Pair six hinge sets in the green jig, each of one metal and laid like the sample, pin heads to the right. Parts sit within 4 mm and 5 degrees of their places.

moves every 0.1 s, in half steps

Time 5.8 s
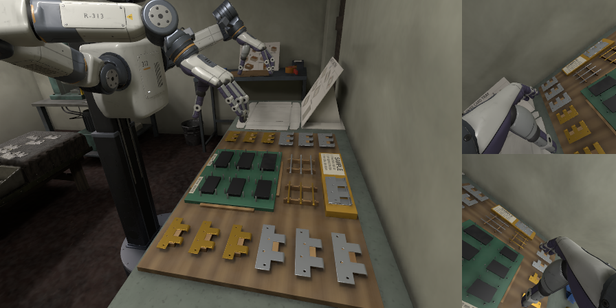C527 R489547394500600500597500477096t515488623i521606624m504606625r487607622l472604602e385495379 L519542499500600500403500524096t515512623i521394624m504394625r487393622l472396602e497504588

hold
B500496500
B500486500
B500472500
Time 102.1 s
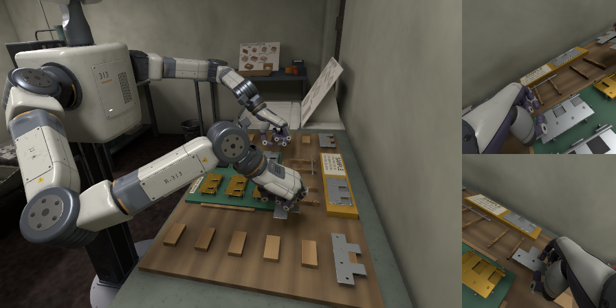C527 R523596372506597524598499482013t517528606i517567608m506544563r490542556l478542551e420574340 L532598450499597475405507530004t518467607i518439608m507457574r490460566l479461560e480546549

R468498610 L580500546
R470498610 L580500546
R470500608502500500500e520518531 L582500545
R470498608502500498500 L580500546
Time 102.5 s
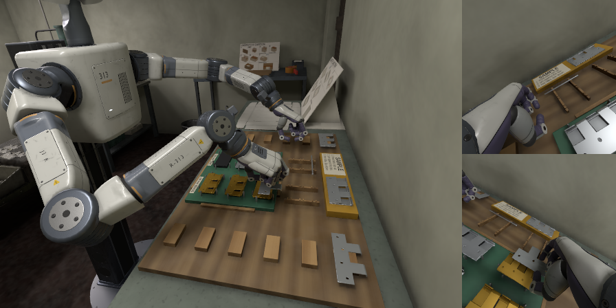C527 R516596397507597525598498482013t517528606i517567608m506545563r490542556l478542551e423579346 L550599461499597475405507530004t518467607i518439608m507457574r490460566l479461560e480545549

R468498610 L580498546
R468498610 L580500546e514492477
R470498610 L582500545
R470498610502500498500 L582500545500498500500
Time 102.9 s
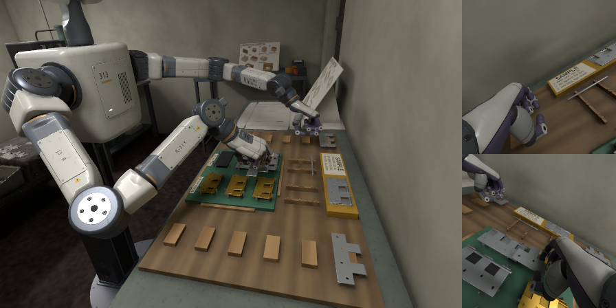C527 R510595418508596525598497482013t517528606i517567608m506545563r490542556l478542551e429583355 L566599469499597475405507530004t518467607i518439608m507457574r490460566l479461560e482544545

R470498610 L582500545
R470502606 L578504544
R470506599500500498500 L573508541
R477514580 L557516534
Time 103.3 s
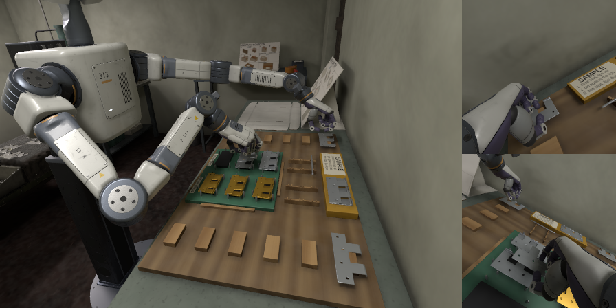C527 R504596440510596526598495482013t517528606i517567608m506545563r490542556l478542551e434587368 L582599478499597475405507529004t518467607i518439608m507457574r490460566l479461560e486546534

R487524547e503512528 L534526520
R494524520e495508507 L514524508
R497514505e495504497 L504512501
R500502500502500500500 L500502502
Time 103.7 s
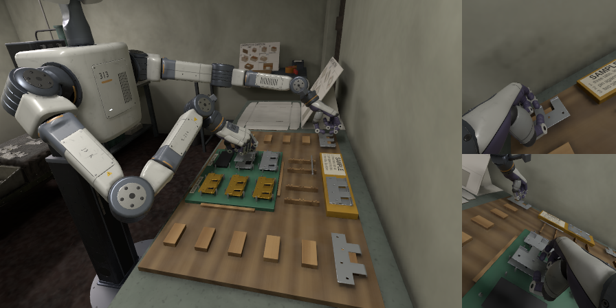C527 R502600446510596526598495482013t517528606i517567608m506545563r490542556l478542551e434589372 L586603480499597475405507529004t518467607i518439608m507457574r490460566l479461560e487548528

hold
R500500500
hold
hold
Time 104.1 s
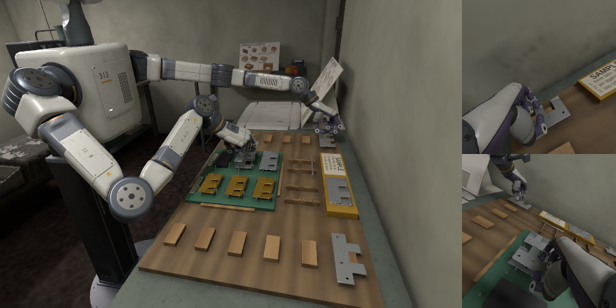C527 R503600446510596526598495482013t517528606i517567608m506545563r490542556l478542551e434589372 L586603480499597475405507529004t518467607i518439608m507457574r490460566l479461560e487548528

R501506506498500500500 L500504500t499512500i499489499
R504514511 L502508502t498520505i497478506
R504518511 L502512502t496517506
R501518506 L502514502t498512505
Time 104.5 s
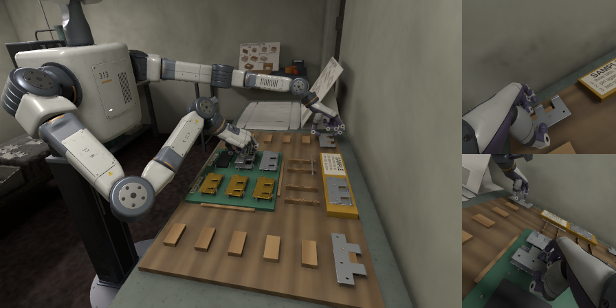C527 R503602448510596525598495482013t517528606i517567608m506545563r490542556l478542551e434590373 L586605481499597475405507529032t515485612i515418614m507457574r490460566l479461560e487549527

R498516502 L500518500
R498516500 L500518498
R500514500 L500516500
R502510500 L500514500
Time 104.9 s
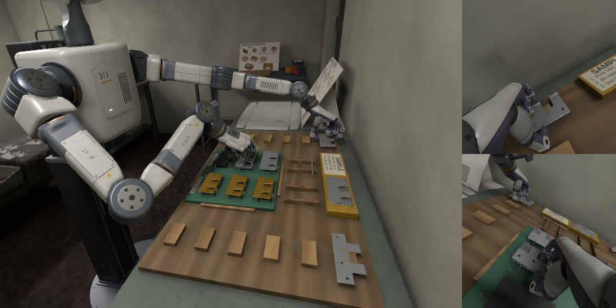C527 R503605448510596526598495482013t517528606i517567608m506545563r490542556l478542551e433591373 L586608481499597475405507529037t515489613i515417614m507457574r490460566l479461560e487551526

R502506500
hold
hold
Rt500506498i501494498 Lt501496495i501505493
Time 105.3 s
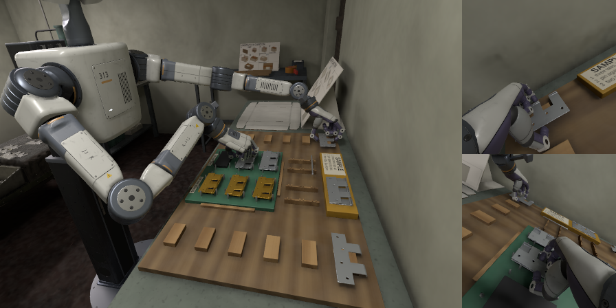C527 R503606448510596526598495482013t517528606i517567608m506545563r490542556l478542551e433591373 L586609481499597475405507529037t515489613i515417614m507457574r490460566l479461560e487551525

Rt500502499i500498499 Lt501495494
Rt500499500i500501500 Li501505495
Rt500497500i500503500 Lt500499502i500500503
Lt500498503i500503503m500500497r500499498l500500498
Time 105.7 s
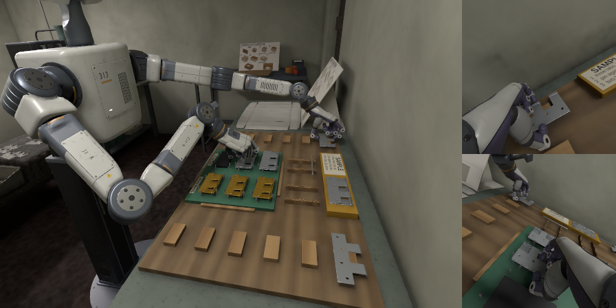C527 R503606448510596526598495482015t517527606i517568608m506545563r490542556l478542551e433591373 L586609481499597475405507529031t516485608i516421609m507457574r490460566l479461560e487551525

Ri500501500m500499503r500499502l500499502 Lt500497503r500500497
R500498500m500500506r500499504l501498503 L500502500t500497499i500503499m500500497l501500497
R500488500m500500506r501497505l501497504 L500494500m500500497r500500497
R503476495m500500506r500499506l501499505 L498480500m500500497l501499498
